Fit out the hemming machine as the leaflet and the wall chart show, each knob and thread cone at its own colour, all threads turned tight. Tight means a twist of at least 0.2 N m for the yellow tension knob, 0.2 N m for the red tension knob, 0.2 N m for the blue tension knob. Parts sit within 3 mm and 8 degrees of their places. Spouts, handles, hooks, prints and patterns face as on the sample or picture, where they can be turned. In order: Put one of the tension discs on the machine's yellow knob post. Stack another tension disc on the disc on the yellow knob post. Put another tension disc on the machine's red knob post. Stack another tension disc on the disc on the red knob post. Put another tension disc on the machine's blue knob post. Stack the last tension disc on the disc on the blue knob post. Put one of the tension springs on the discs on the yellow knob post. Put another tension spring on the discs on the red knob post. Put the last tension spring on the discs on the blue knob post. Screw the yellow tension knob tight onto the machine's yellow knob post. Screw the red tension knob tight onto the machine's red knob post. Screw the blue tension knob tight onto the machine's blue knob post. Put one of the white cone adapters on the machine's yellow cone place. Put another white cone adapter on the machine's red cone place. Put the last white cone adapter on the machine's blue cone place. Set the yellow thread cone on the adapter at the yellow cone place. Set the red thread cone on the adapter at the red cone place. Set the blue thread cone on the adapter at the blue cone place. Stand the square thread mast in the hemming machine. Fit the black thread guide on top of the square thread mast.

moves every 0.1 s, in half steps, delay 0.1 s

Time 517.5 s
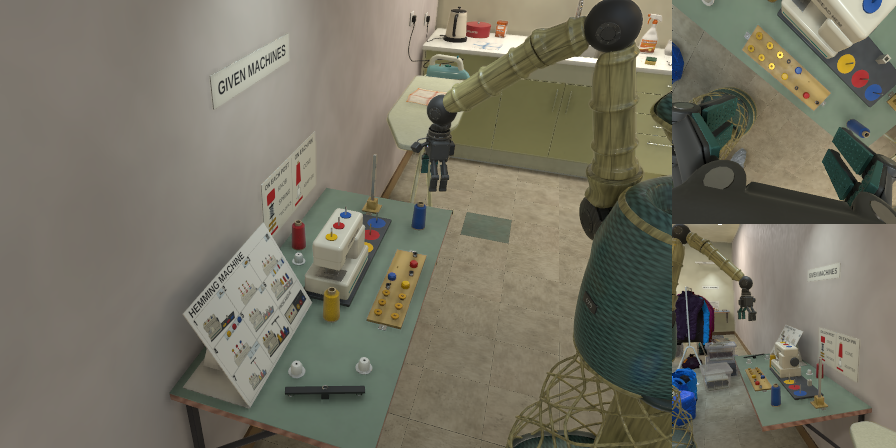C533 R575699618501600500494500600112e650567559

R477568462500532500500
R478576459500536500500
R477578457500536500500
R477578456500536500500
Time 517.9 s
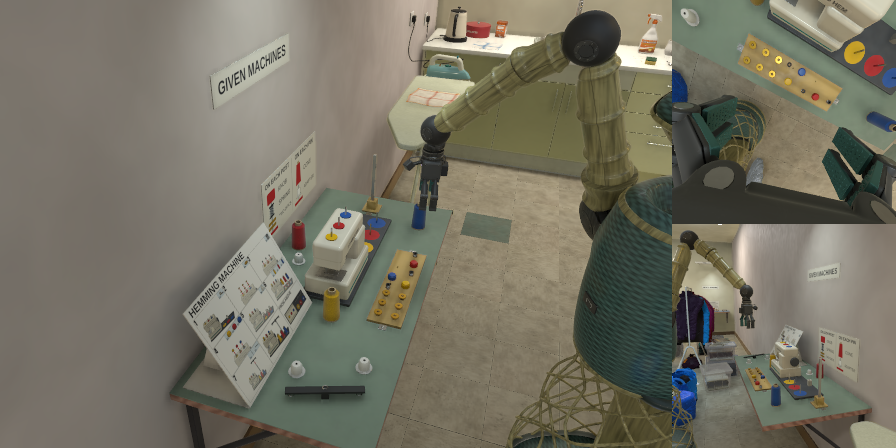C533 R570715610501600500519500598112e632575549

R477578456501536502460
R477580457499536503460e437540475
R480578459498536501460e437544475
R477578457500536500460
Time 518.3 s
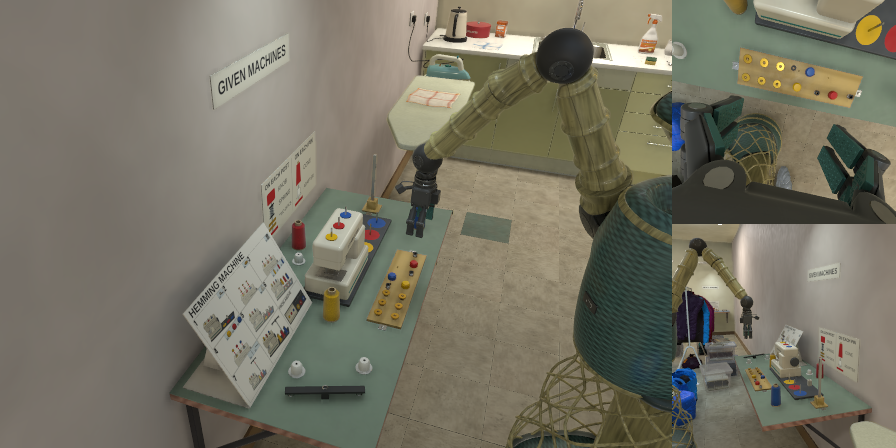C533 R565732601501600500546500589078e617584543

R477578456501536502461
R477578456501536502500
R477578457498536501500
R477578457498536501500e444552481
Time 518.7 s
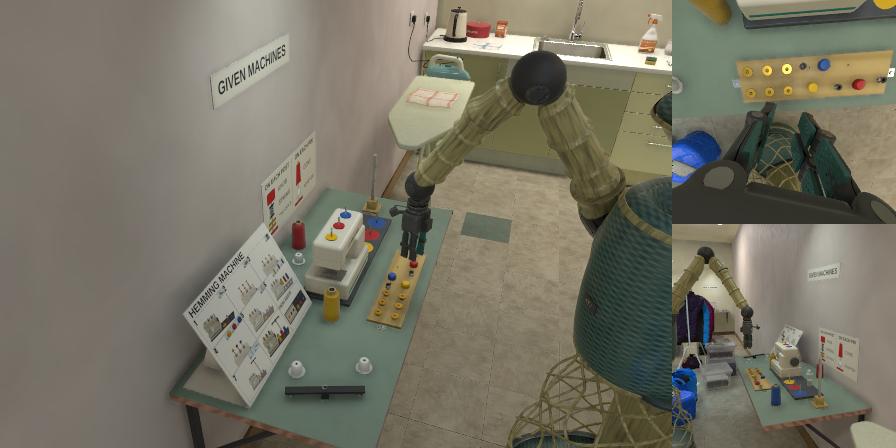C533 R560750591501600500568499573033e604595538

R477578457499536503500e446556475
R477578456501536502500e450558476
R477578457500536500500e452556486
R478576459498536501500e456546510
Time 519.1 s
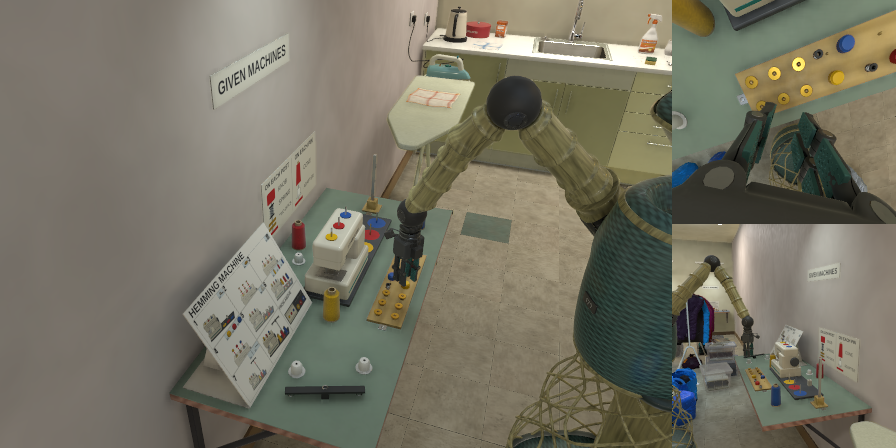C533 R555767582501600500586499552033e593608532

R479572461499534503500e460542513
R483556470501526502500e470538500
R488538477500518500500e480530493
R494518487e490514498
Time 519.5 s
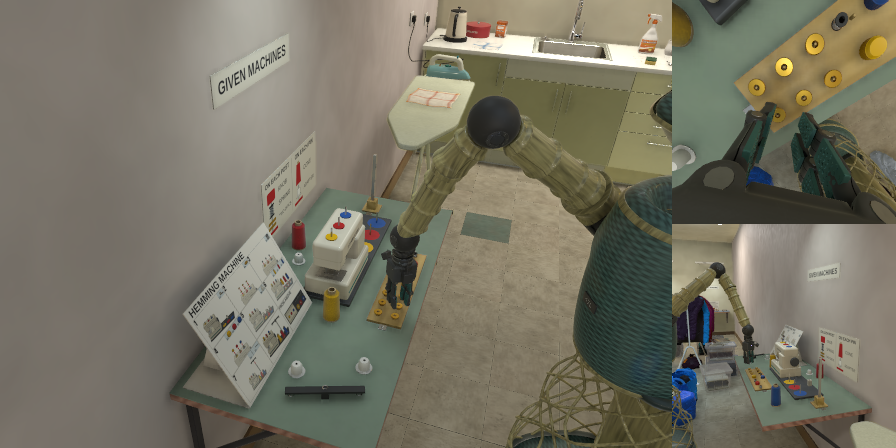C533 R551781575501600500595499531033e586617532

R498504496e497502503
Re500496504
hold
R500502500
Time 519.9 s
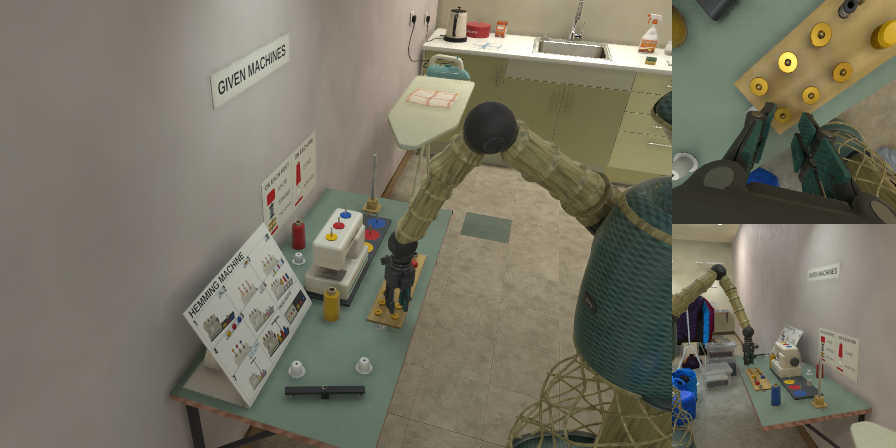C533 R550783574501600500596500529033e586617532

R500516500
R498530501501500502500
R497536499
R499534498
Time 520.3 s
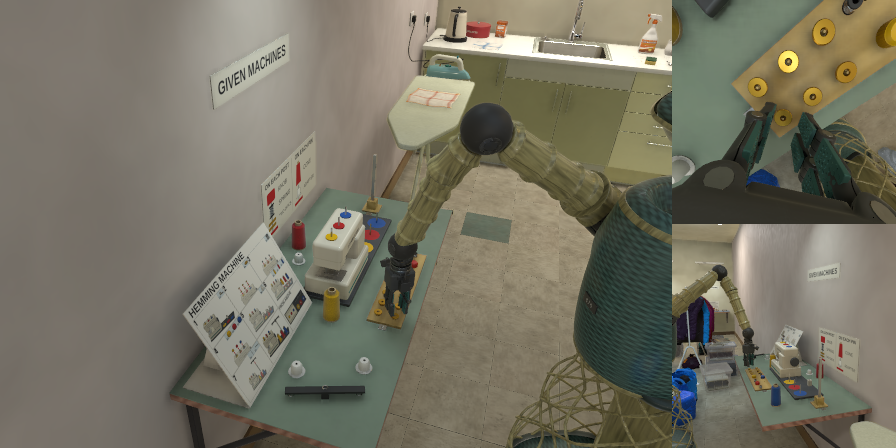C533 R550787574500600500596500529033e582620535

R502524499
R500512500
hold
hold
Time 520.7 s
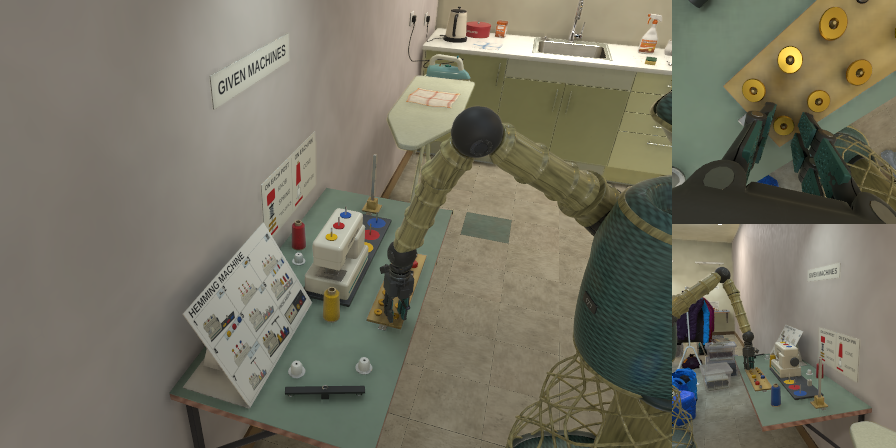C533 R550792574500600500596500529033e580622538

R502498499500500500467
hold
R500500500
hold
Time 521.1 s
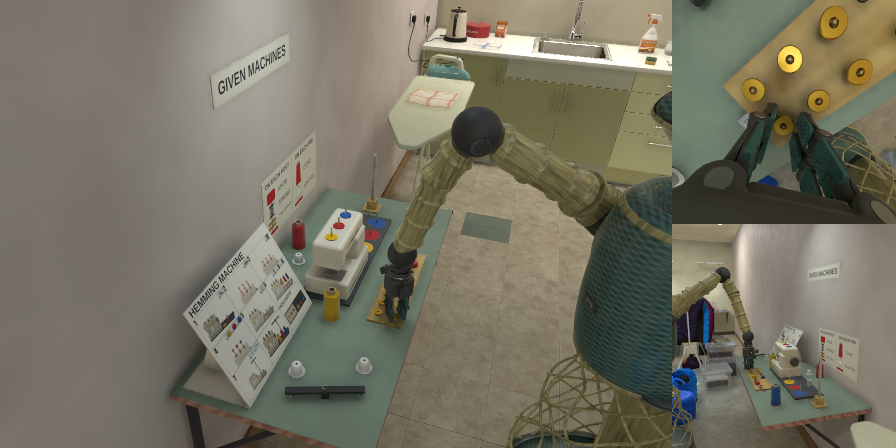C533 R550792574500600500596500529024e580622538

R500496500e502502488
R498480501e512492477
R494458502e523480473
R480436513
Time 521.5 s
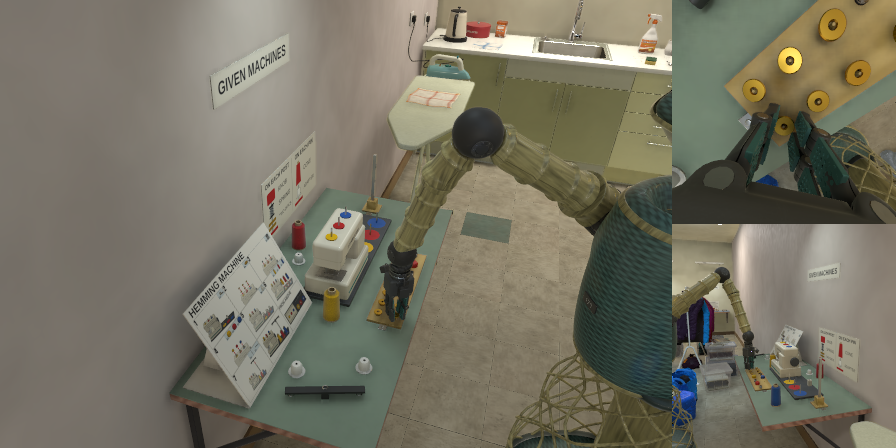C533 R549789574500600500596500529024e583620534

R465420524e531466480
R452414531e531462496
R450414535
R450416535e524468505
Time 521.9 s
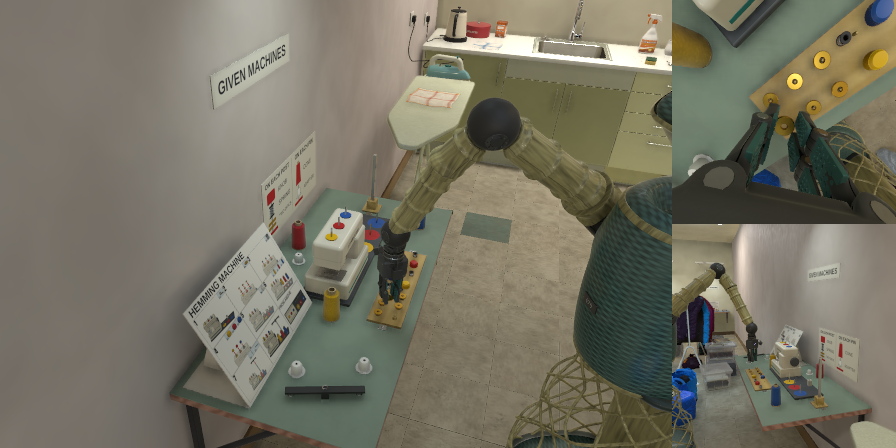C533 R541772579500600500596500529024e589613531

R449416533e520466517
R445416534e517474514
R446420536e513484505
R444420537
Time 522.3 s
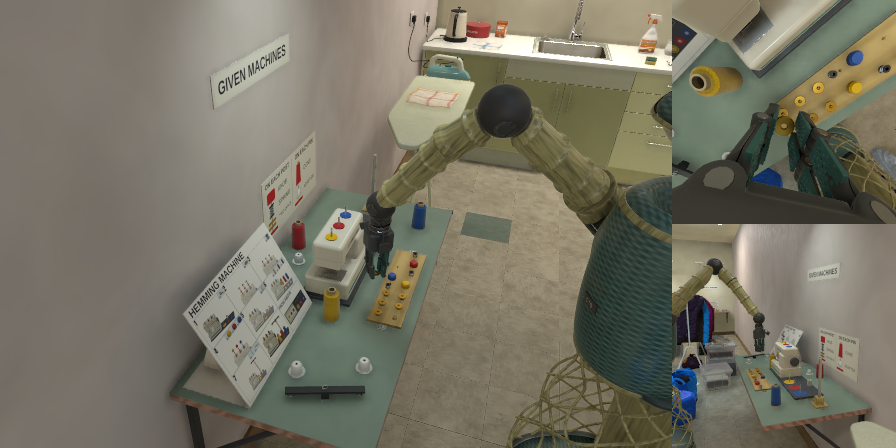C533 R530753587500600500596500529024e593607534

R441420536
R440424539
R439428541
R434434544
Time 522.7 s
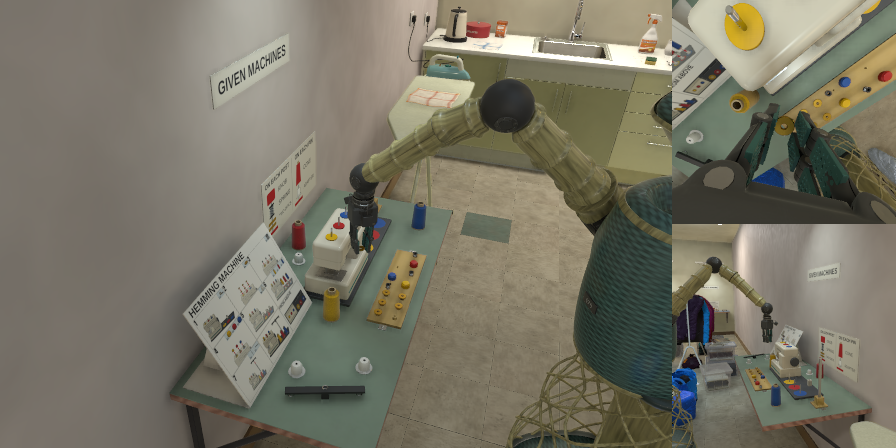C533 R517736596500600500596500529024e593606538

R430444545
R435468545e469526535
R444494541
R460516533
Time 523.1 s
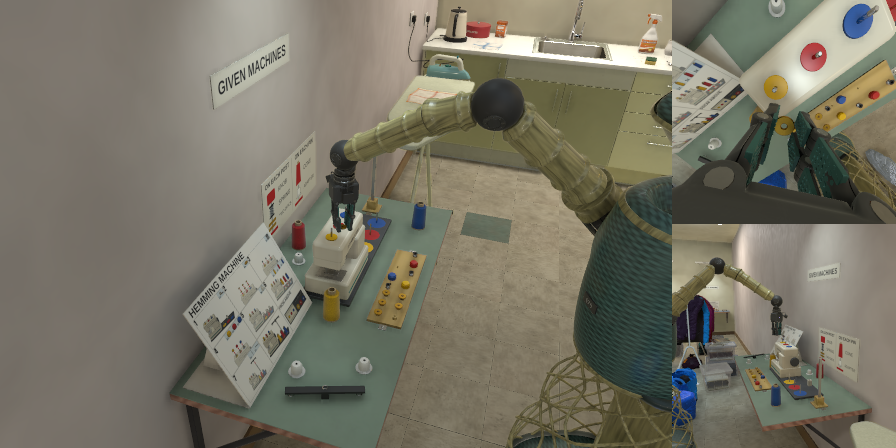C533 R503727605501600500596499529024e587610545

R473526523
R488520512
hold
hold
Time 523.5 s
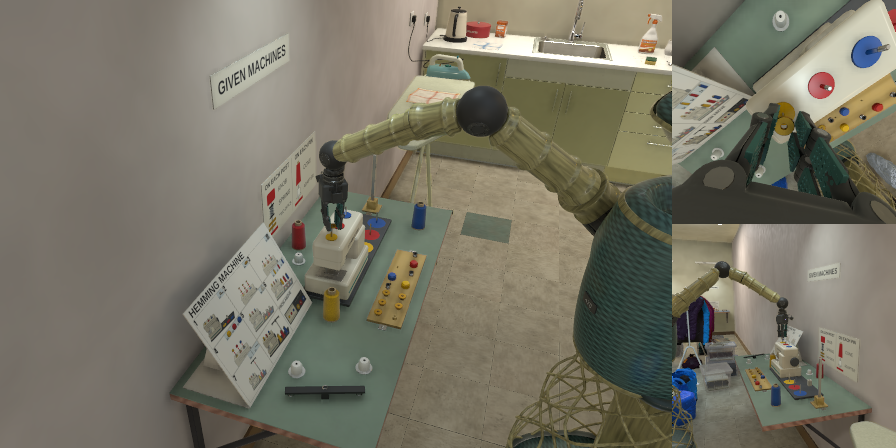C533 R498731610500600500596500529024e584614549

hold
hold
hold
R501498497
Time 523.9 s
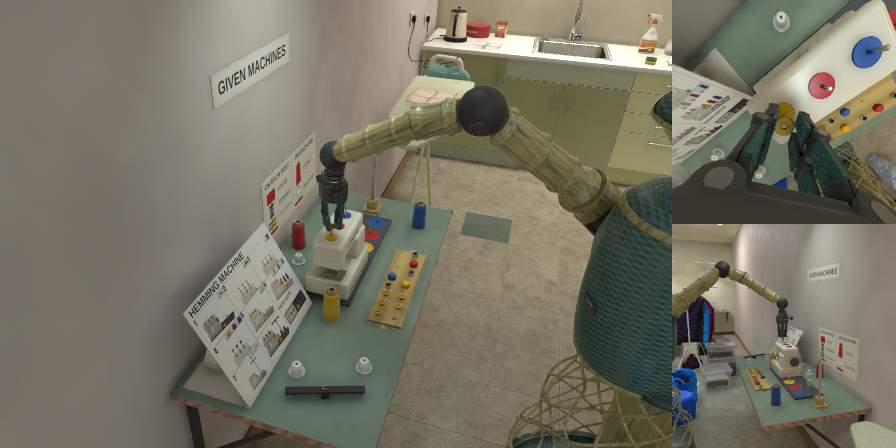C533 R498731610500600500596500529024e584614548

R500498496
hold
hold
hold
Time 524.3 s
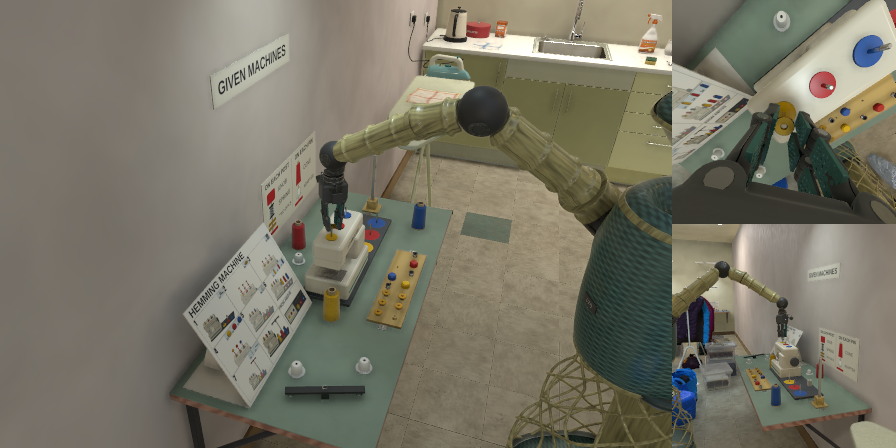C533 R498731609500600500596500529024e584614548

R499504503
R498510505
R497514503
R500516500
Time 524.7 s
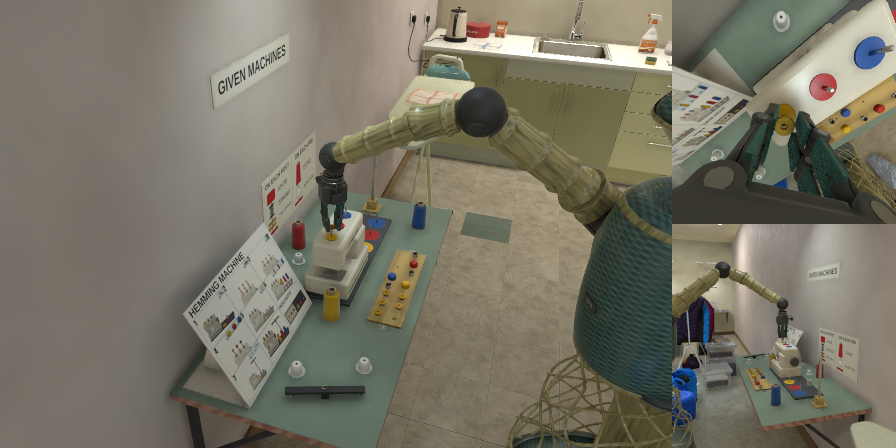C533 R497732610500600500596500529024e584615549

R502528499
R500544500
R498534501
R501518502
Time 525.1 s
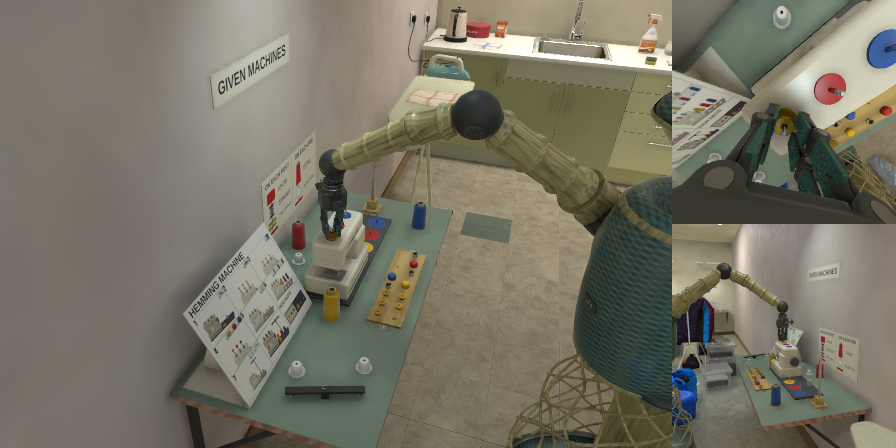C533 R497740610500600500596500529024e581618550

R501504502
hold
hold
R500498500500500500510
R500496500
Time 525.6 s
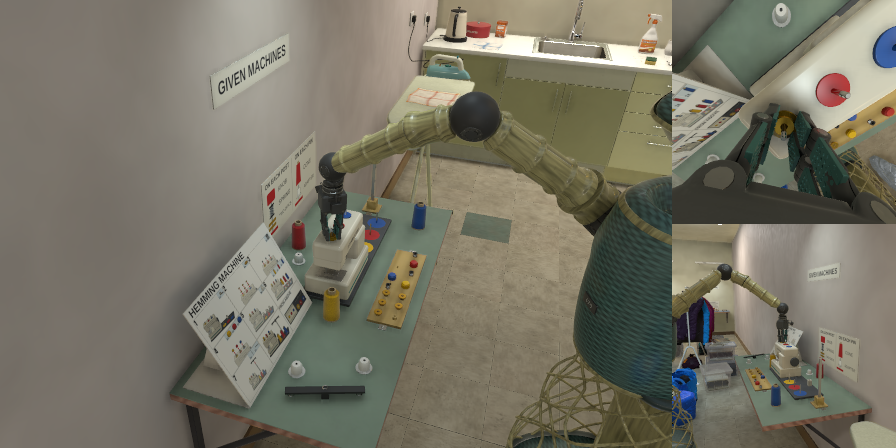C533 R497740610500600500596500529024e581618550

R500494500
R500488500
R500472500
R501458497e512484488
